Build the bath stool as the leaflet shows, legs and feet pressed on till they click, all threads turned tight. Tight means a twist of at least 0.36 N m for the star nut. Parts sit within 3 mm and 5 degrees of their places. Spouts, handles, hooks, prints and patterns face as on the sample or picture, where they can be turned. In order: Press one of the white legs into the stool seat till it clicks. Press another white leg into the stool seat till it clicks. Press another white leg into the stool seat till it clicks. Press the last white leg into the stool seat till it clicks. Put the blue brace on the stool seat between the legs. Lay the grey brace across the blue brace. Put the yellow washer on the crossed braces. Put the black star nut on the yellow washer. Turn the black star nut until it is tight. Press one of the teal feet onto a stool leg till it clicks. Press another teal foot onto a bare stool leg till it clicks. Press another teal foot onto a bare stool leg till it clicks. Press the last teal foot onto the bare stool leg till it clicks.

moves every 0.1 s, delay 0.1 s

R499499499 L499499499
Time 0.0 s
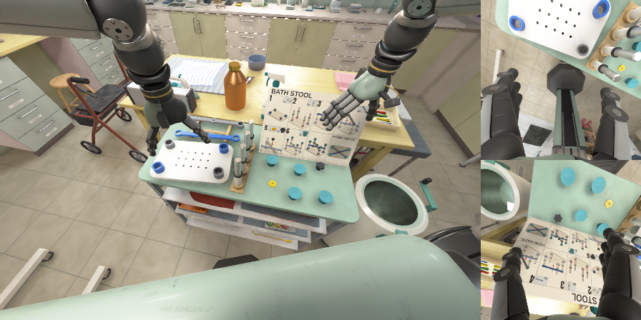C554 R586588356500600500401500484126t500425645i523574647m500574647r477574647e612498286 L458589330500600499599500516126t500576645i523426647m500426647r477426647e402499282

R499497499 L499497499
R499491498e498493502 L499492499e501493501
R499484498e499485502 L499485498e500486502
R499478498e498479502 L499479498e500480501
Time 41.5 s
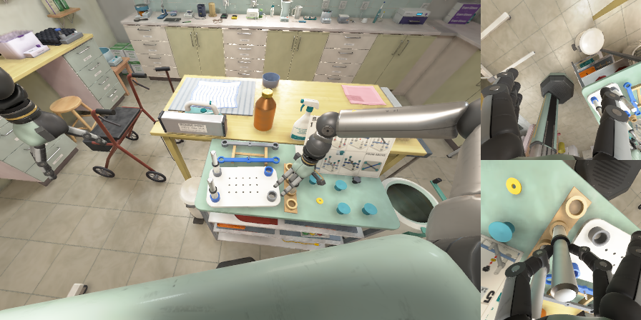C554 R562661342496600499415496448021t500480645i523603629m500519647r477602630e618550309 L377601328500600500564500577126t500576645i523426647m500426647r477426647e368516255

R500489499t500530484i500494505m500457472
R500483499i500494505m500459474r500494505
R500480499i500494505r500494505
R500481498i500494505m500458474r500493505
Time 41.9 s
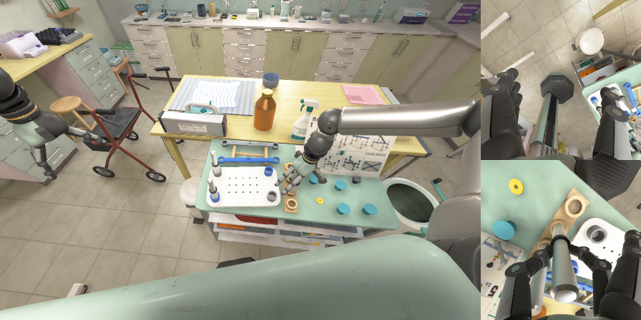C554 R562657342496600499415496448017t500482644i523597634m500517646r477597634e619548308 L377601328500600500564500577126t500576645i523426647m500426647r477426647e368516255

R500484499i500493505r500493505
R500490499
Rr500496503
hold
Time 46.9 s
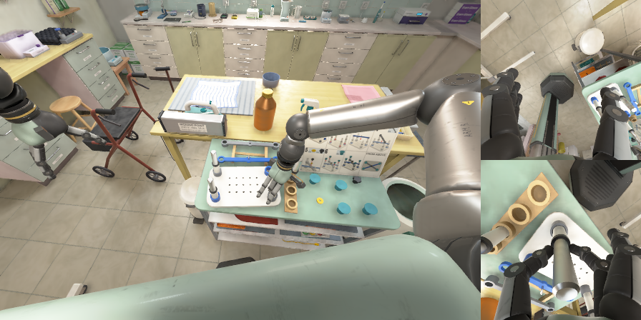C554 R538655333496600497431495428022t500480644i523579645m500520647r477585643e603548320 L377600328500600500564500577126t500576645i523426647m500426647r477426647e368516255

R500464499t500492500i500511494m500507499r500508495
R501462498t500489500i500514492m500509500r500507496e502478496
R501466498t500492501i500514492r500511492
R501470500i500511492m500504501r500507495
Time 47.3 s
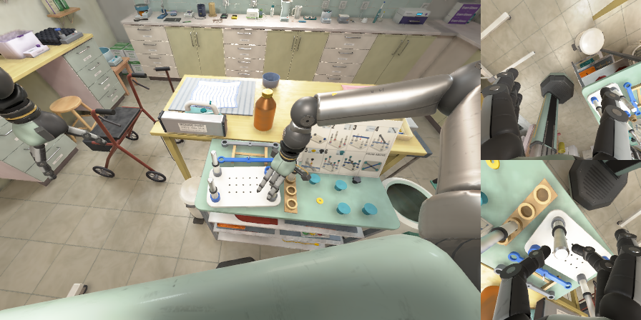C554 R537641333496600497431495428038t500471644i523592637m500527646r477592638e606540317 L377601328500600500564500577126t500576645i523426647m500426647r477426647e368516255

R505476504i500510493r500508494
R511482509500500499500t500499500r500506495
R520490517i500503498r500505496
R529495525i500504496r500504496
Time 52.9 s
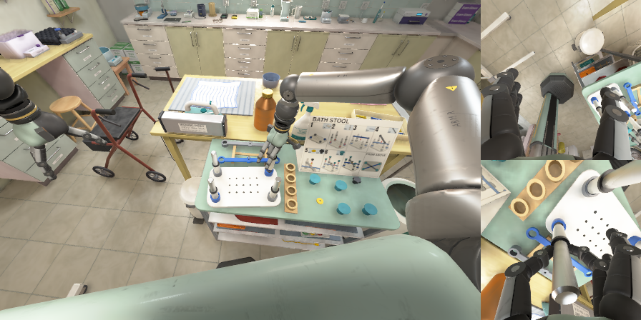C554 R537647367497600496431495428017t500482644i523577645m500517646r477578645e591544325 L377601328500600500564500577126t500576645i523426647m500426647r477426647e368516255

hold
hold
hold
hold
R501502499500500501500
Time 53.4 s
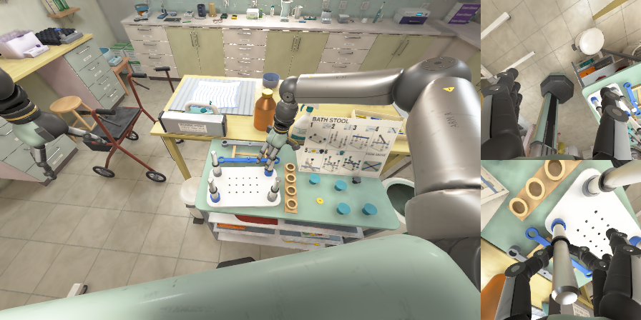C554 R537647367496600497431495428017t500482644i523577645m500517646r477578645e591545326 L377601328500600500564500577126t500576645i523426647m500426647r477426647e368516255

R501505499e497501501
R501506499
R501506499
R501508499
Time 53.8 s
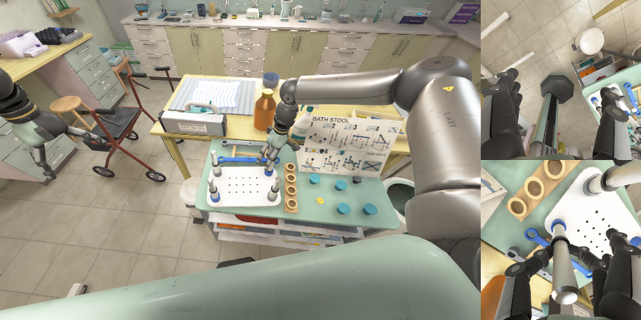C554 R537649367496600497431494428017t500482644i523577645m500517646r477578645e591545326 L377600328500600500564500577126t500576645i523426647m500426647r477426647e368516255

R501510499
R500511499
R501513499
R501513499
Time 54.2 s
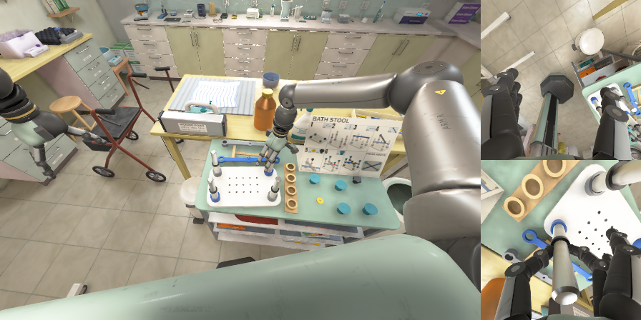C554 R537653367496600496431494428017t500482644i523577645m500517646r477578645e590547326 L377600328500600500564500577126t500576645i523426647m500426647r477426647e368516255

R501513498
R501511498
R501509499
R501511499
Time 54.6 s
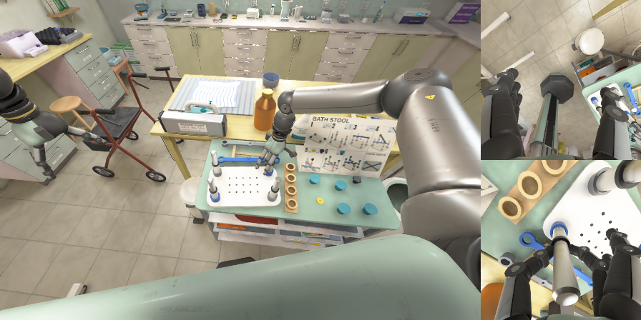C554 R537658368496600497431495428017t500482643i523577645m500517646r477578645e589550327 L377600328500600500564500577126t500576645i523426647m500426647r477426647e368516255

R501513499
R501513499
hold
R500507498
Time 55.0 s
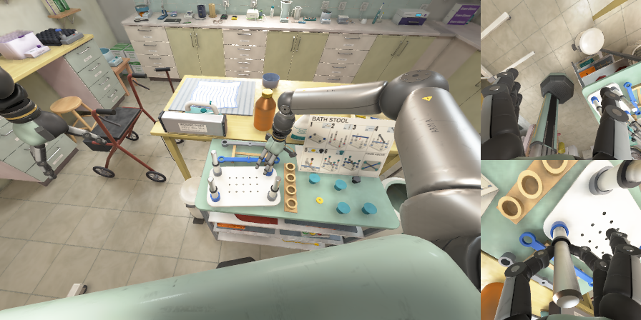C554 R537659369495600497431495428017t500483643i523577645m500518645r477578645e589551328 L377600329500600500564500577126t500576645i523426647m500426647r477426647e368516257

R500502498
R500499498
R500496498
R501496498
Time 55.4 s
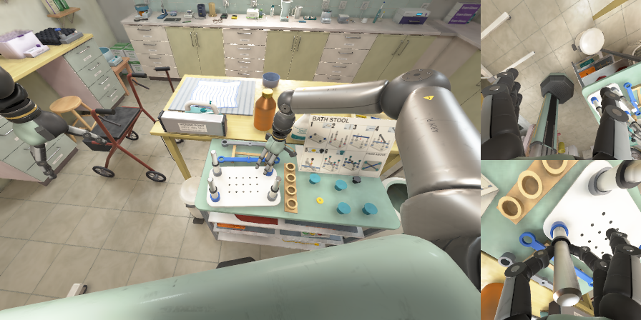C554 R537658368495600496431494428017t500483643i523577645m500518645r477578645e589550327 L377600328500600500564500577126t500576645i523426647m500426647r477426647e368516256

hold
hold
hold
R500498499t500521490m500466482
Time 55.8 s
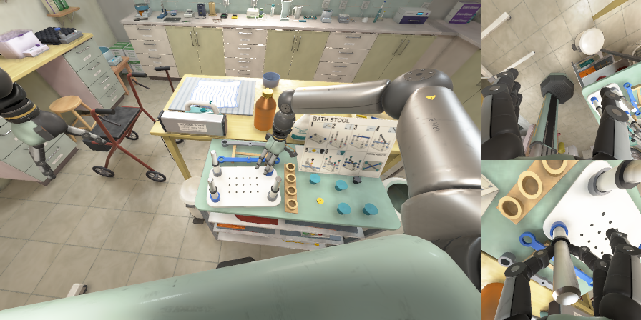C554 R537658367496600496431494428017t500482643i523577645m500517645r477578645e589550326 L377600328500600500564500577126t500576645i523426647m500426647r477426647e368516255

R500499499t500508498m500488496
Rt500499500m500500501
R501498499m500501500
R501493499t500500499
R501485499t500500499m500500499
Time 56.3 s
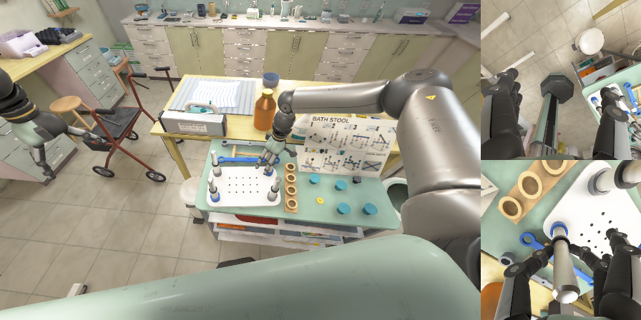C554 R537657368495600497431494428022t500480644i523577645m500520647r477578645e589550326 L377600328500600500564500577126t500576645i523426647m500426647r477426647e368516255

R501475499t500498499m500502499e501485499
R500470498t500492500i500508496m500507499r500508496e499482499
R501466499t500489501i500516491m500509500r500514492
R501465498t500492502i500517491m500507501r500514492
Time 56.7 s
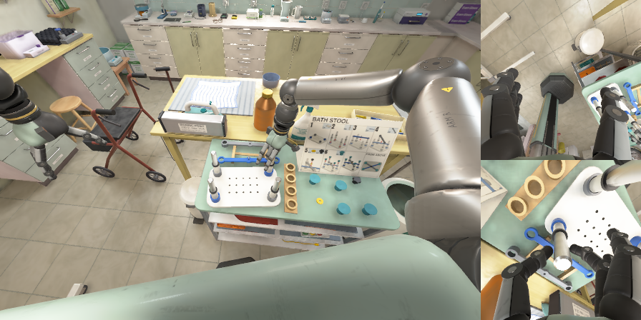C554 R537645367495600497431495428033t500475644i523584642m500525646r477584642e591543325 L377601328500600500564500577126t500576645i523426647m500426647r477426647e368516255

R501467499t500495501i500516490r500513492
R501471499i500511492r500510493
R501479499i500507494r500509493
R500486499r500507495
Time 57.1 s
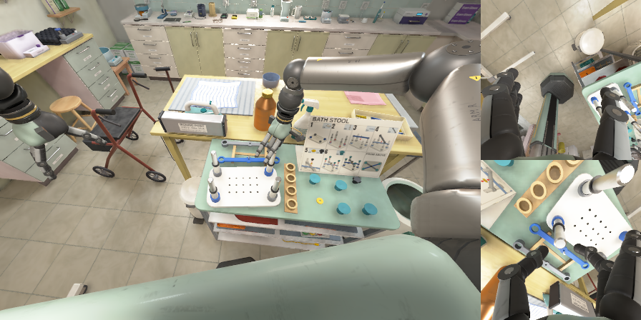C554 R537634367495600497431494428041t500470645i523599632m500529647r477597634e593538324 L377601328500600500564500577126t500576645i523426647m500426647r477426647e368516255

hold
R501498499i500503498
hold
Ri500502498
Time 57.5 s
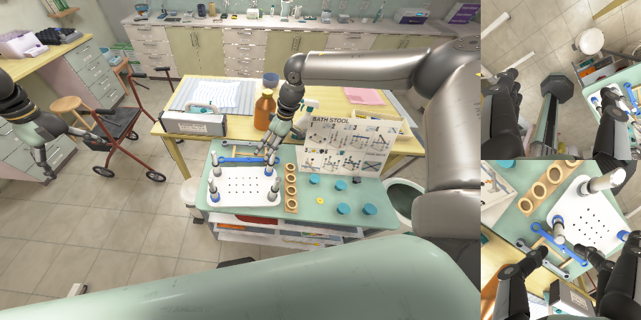C554 R537631367495600497431494428041t500470645i523601630m500529647r477602629e593536323 L377601328500600500564500577126t500576645i523426647m500426647r477426647e368516255

B501500501
B505501510
B513503527
B522506545
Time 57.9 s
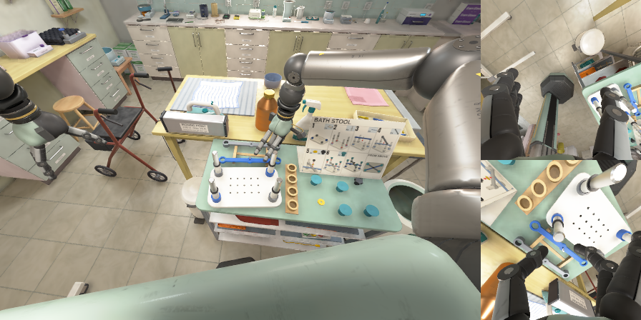C554 R537631368495600497431494428041t500470645i523603629m500529647r477602629e592536325 L376600328499600500564500577126t500576645i523426647m500426647r477426647e367516257

B527507555
B530508561
B528508558
B523506548
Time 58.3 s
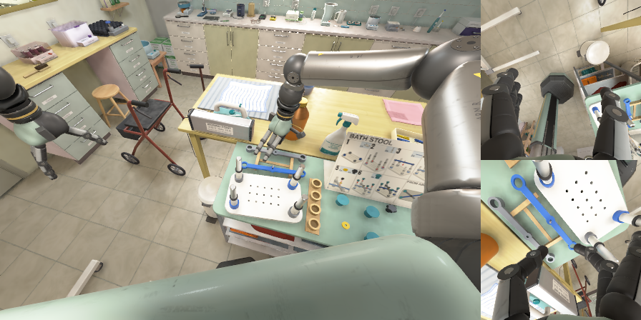C554 R537632367496600496431494428041t500470645i523603629m500529647r477602629e596536319 L377601328500600499564500577126t500576645i523426647m500426647r477426647e370516256

B516504533
B506501514
hold
hold
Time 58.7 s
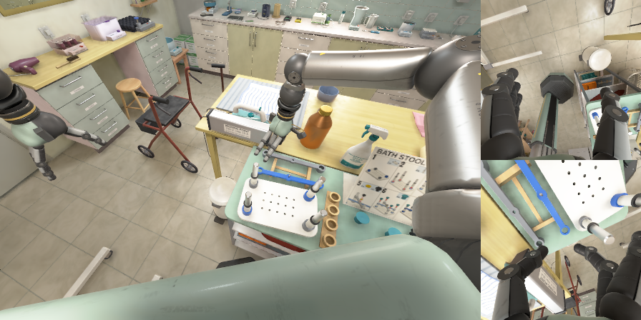C554 R538631367496600496431495428041t500470645i523603629m500529647r477602629e595536322 L377601327500600500564500577126t500576645i523426647m500426647r477426647e369516254

hold
hold
hold
hold
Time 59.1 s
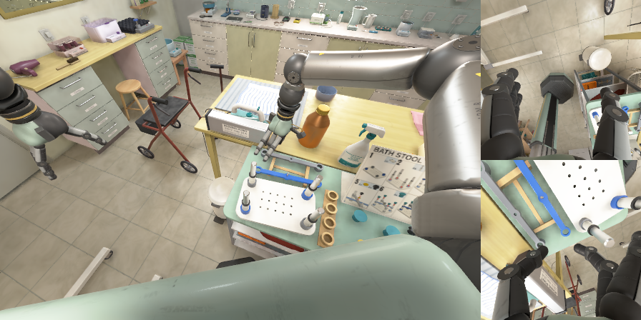C554 R537631368495600496431494428041t500470645i523603629m500529647r477602629e593536324 L377601328500600500564500577126t500576645i523426647m500426647r477426647e368516255

hold
hold
hold
hold
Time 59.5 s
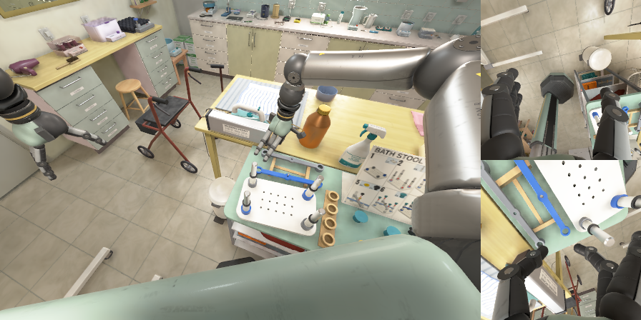C554 R537631367496600497431494428041t500470645i523603629m500529647r477602629e593536323 L377601328500600500564500577126t500576645i523426647m500426647r477426647e368516255

Rt500493503i500496504m500506502r500496503
Rt500478505i500487510m500518503r500487509
Rt500464502i500478514m500534502r500478514
Rt500465499i500476514m500535499r500477514
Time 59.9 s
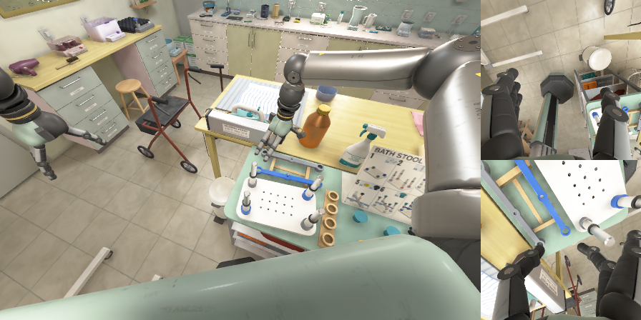C554 R537632367496600496431494428074t500453649i523592638m500545650r477591637e593536323 L377601328500600500564500577126t500576645i523426647m500426647r477426647e368516255

Rt500471496i500482509r500483509
Rt500482496m500516497
Rm500508498
hold
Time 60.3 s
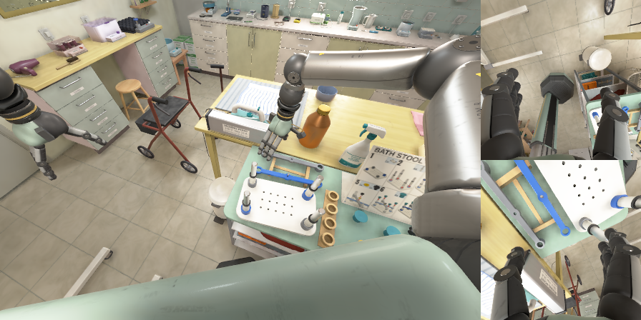C554 R537631367496600497431494428126t500427646i523575646m500572648r477575646e593536323 L377601328500600500564500577126t500576645i523426647m500426647r477426647e368516255

R501501499t500500499i500497500m500499499r500497500
R505509497500498500500t500505499i500494500m500495499r500494500
R509518496501495500500t500508500i500492500m500492500r500491500
R515525494501491500500t500510500i500490500m500491500r500490500
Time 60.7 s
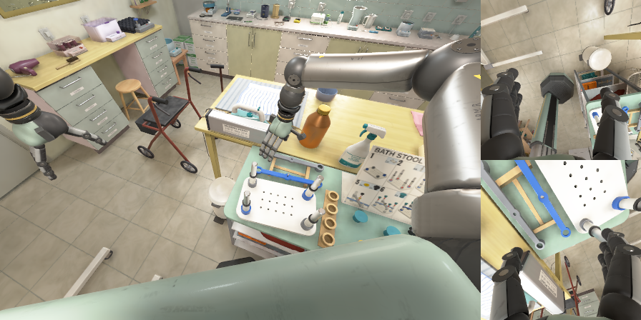C554 R539636367496600497433495426121t500429645i523568647m500568647r477568647e594538323 L377601328500600500564500577126t500576645i523426647m500426647r477426647e368516255

R520527493502488499500t500510500i500490500m500490500r500490500
R524529491502486499500t500509500i500489500m500489500r500490500
R525529491502485499500t500507500i500489500m500489500r500489500
R526529490502485499500t500506499i500489500m500489500r500489500
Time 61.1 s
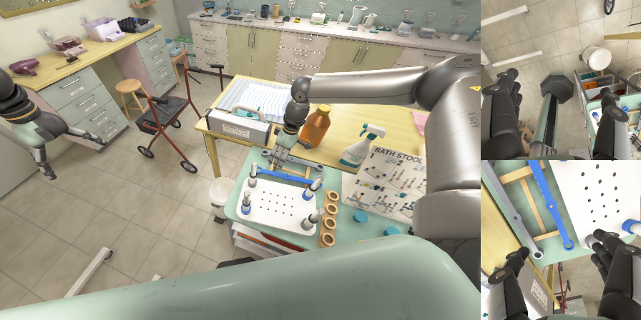C554 R548648364498600498450497413098t500440646i523555647m500556647r477556647e600543321 L377601328500600500564500577126t500576645i523426647m500426647r477426647e368516255

R525529490502485499500t500506499i500489500m500489500r500488500
R523529491502487499500t500507499i500489500m500488500r500488500e508510496
R520528493501489499500t500508500i500488500m500488500r500488500
R514525495501492500500t500509500i500488500m500488500r500488500
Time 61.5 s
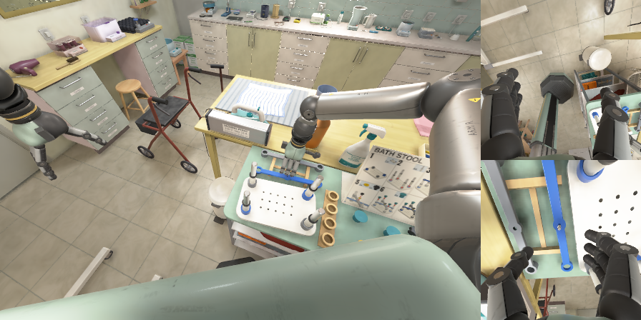C554 R558662361500600500468500405078t500447645i523542647m500542647r477542647e604548319 L377601328500600500564500577126t500576645i523426647m500426647r477426647e368516255

R508521496501495500500t500510500i500489500m500490500r500490500e503518499
R504512498t500510500i500495500m500495500r500495500e502515499
R502504499t500510500i500496500m500496500r500496500
Rt500510500r500498500
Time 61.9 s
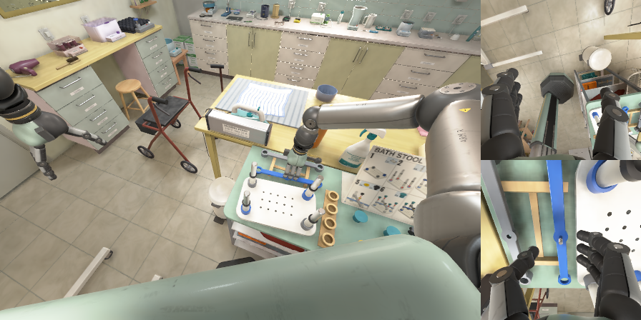C554 R560667360500600501473501404059t500457645i523533647m500533647r477533647e605552318 L377600328500600500564500577126t500576645i523426647m500426647r477426647e368516255

Rt500501500i500499500m500499500r500499500
Rt500508499i500495499m500495499r500495499
Rt500501500i500499500m500499500r500499500
R500502499t500505500
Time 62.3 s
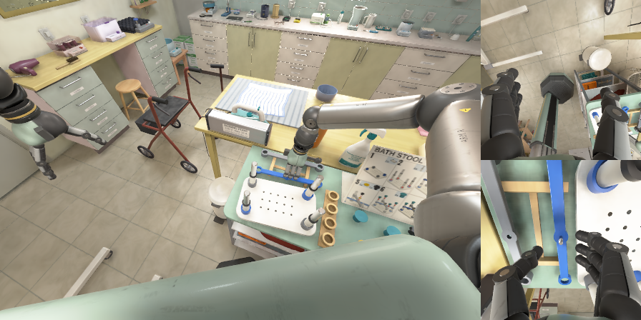C554 R560667360500600501473501404050t500463645i523530646m500531646r477530646e606552318 L377600328500600500564500577126t500576645i523426647m500426647r477426647e368516255

R499508498500499500500t500506499i500499500m500498500r500499500
R499515498t500514498i500494499m500494499r500494499
R500521499t500502500i500501500m500501500r500501500
R500523499t500500501i500498500m500498500r500498500
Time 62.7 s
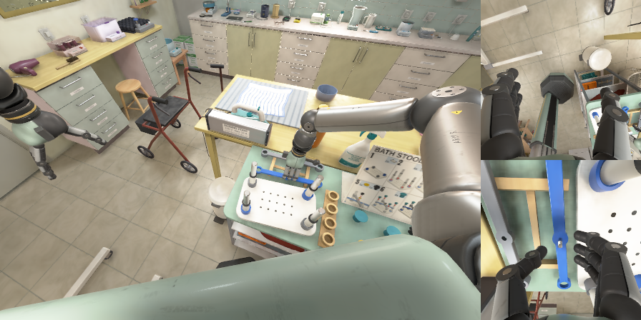C554 R560674360500600501473501404038t500471644i523528646m500527646r477528646e604556319 L377600328500600500564500577126t500576645i523426647m500426647r477426647e368516255

R500520499t500500501i500496500m500496500r500496500e494518502
R500515499t500504500i500496500m500495500r500496500e497518500
R501511499t500505500i500496500m500496500r500496500
R501506499t500505500i500496500m500496500r500496500
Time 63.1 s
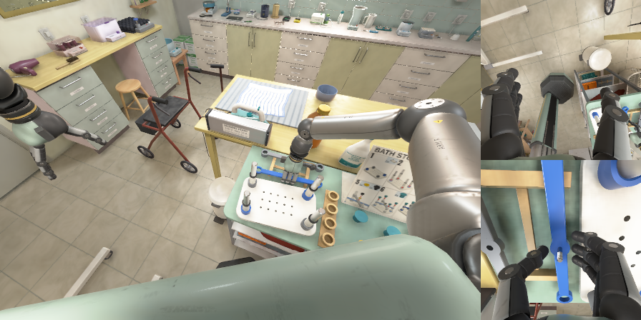C554 R560681360500600501474500404034t500472645i523525646m500524646r477525646e602562319 L377600328500600500564500577126t500576645i523426647m500426647r477426647e368516255

Rt500504500i500496500m500496500r500496500
Rt500504500i500496500m500496500r500496500
Rt500499500i500496500m500501500r500496500
Ri500496500r500496500
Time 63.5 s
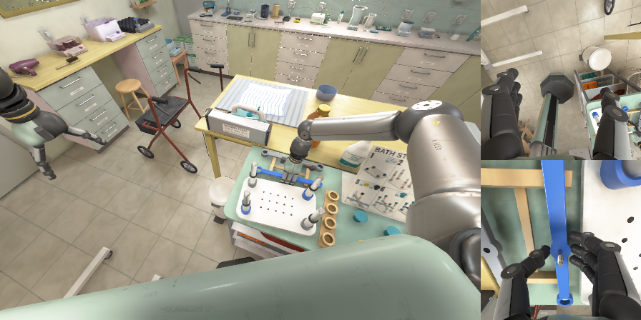C554 R560682360500600501474501404031t500474645i523520646m500523647r477520646e602563319 L377600328500600500564500577126t500576645i523426647m500426647r477426647e368516255

Ri500496500r500496500
Ri500496500r500496500
Ri500496500r500496500
R500496499i500501500r500499500
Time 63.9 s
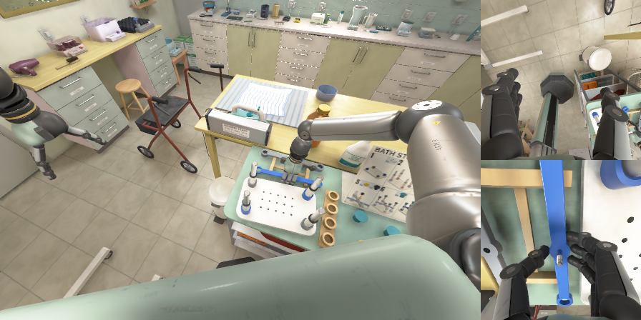C554 R560682360500600501474501404034t500472645i523517647m500524647r477517646e602563319 L377600328500600500564500577126t500576645i523426647m500426647r477426647e368516255

R500491499500500499500t500512497i500496499m500494499r500496499
R500486499t500524491i500490496m500488497r500490496
R501482499500500500500t500532486i500483494m500484495r500485494
R501484499t500529487i500483493r500484493
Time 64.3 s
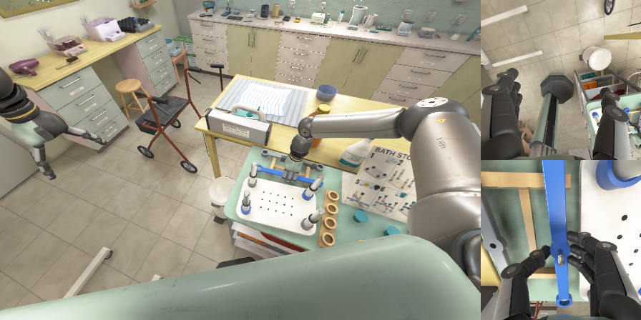C554 R560678360501600501473501404028t500476644i523517647m500522646r477516646e603561319 L377600328500600500564500577126t500576645i523426647m500426647r477426647e368516255

Rt500529487i500481493m500484495r500483493
hold
hold
hold
R500486499
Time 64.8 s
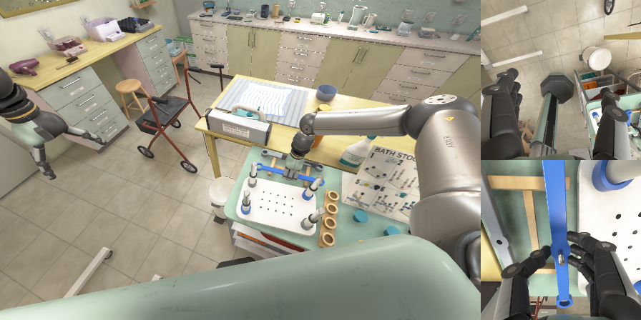C554 R560675360500600501473501404027t500476644i523517647m500521646r477516646e604559319 L377600328500600500564500577126t500576645i523426647m500426647r477426647e368516255

R500471499
R500463499
R500462498
R501461499e505479497
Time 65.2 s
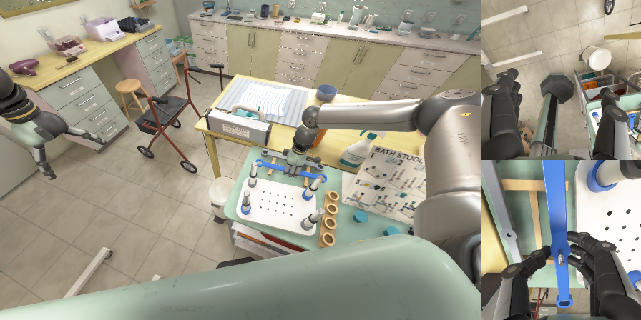C554 R560665360500600501473501404027t500476644i523517647m500521646r477516646e607554317 L377600328500600500564500577126t500576645i523426647m500426647r477426647e368516255

R500460500
R500461499
R500462498
R498464495500498500500
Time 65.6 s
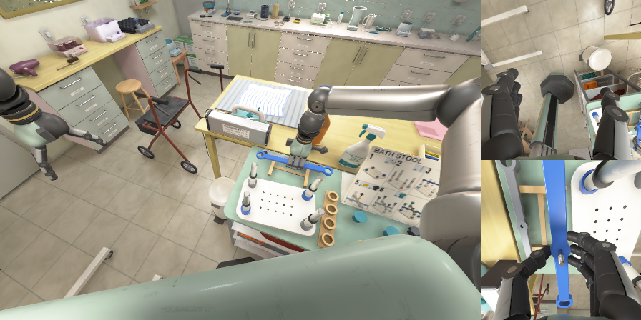C554 R560649360500600501473501404027t500476644i523517647m500521646r477516646e610547315 L377601328500600500564500577126t500576645i523426647m500426647r477426647e368517255

R496468490499496500500e500480497
R491474481498492499500e498477498
R487480473498488499500e496481499
R483487466498486499500
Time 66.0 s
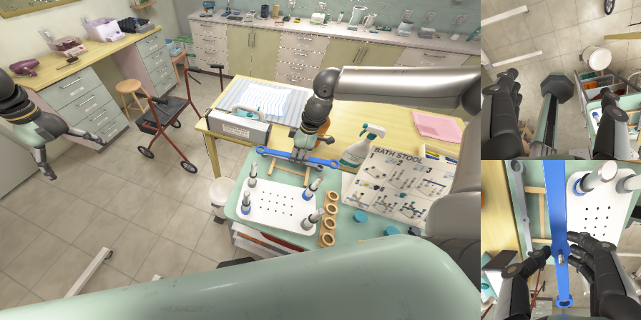C554 R558635355501600500480500402027t500476644i523517647m500521646r477516646e611538313 L377601328500600500564500577126t500576645i523426647m500426647r477426647e368516255

R481492462498484500500
R481497460497483500500
R482501461497483500500e491493505
R483504464498485500500e486490507
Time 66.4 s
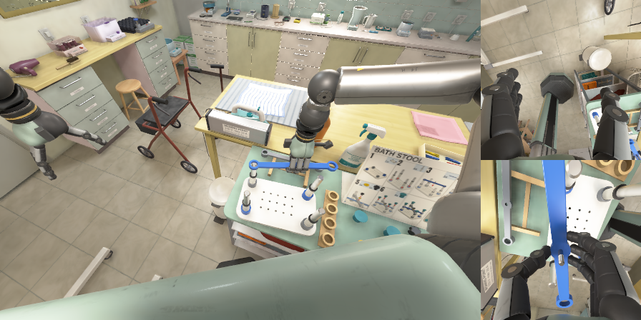C554 R549631338502600497506497400027t500476644i523517647m500521646r477516646e610533313 L377601328500600500564500577126t500576645i523426647m500426647r477426647e368516255

R485504469498487500500e488492507
R490505478498491500500
R494506486499494500500
R498503494
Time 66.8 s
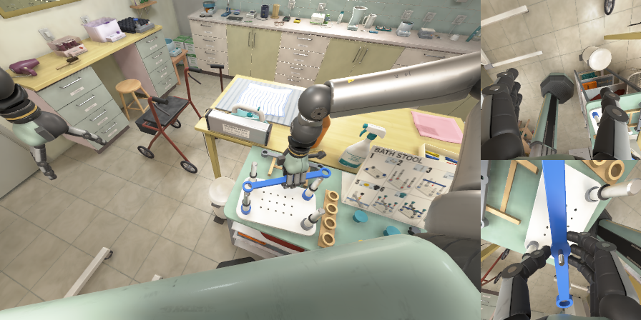C554 R543634327504600495523494403027t500476644i523517647m500521646r477516646e606532316 L377601328500600500564500577126t500576645i523426647m500426647r477426647e368516255

R500500497499499501500
hold
hold
R501503500500501500500
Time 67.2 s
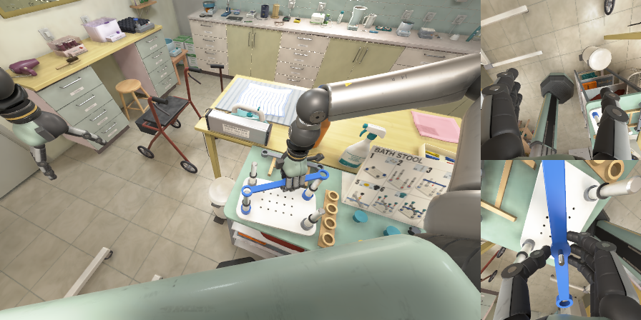C554 R543634326503600494525494403027t500476644i523517647m500521646r477516646e606532315 L377601328500600500564500577126t500576645i523426647m500426647r477426647e368516255

R501506500
R501507500501501500500
R501507500
R501508499t500528488i500481492r500483493
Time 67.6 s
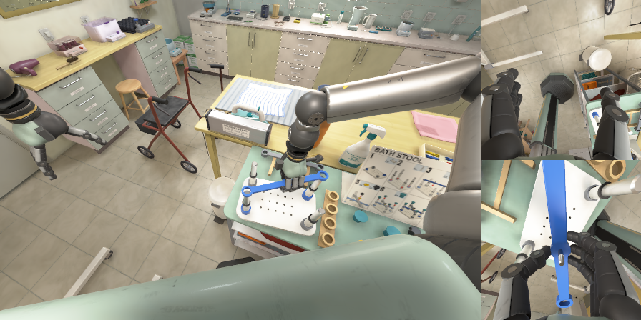C554 R543637326503600494524494403027t500476644i523517647m500521646r477516646e606533316 L377601328500600500564500577126t500576645i523426647m500426647r477426647e368516255

R501508498
R501509499
R501512499
R500517499
